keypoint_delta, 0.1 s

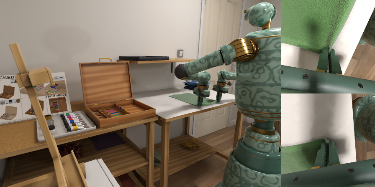R 640 379 1368, -4 100 7, 52 9 -85, 6. L 445 380 1246, -5 100 7, 52 8 -85, 5. Base. Camera 397, 0 23 97, 100 0 0

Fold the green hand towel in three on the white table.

R504481496500499500495499508 L505482496500500499495498506 B500500500
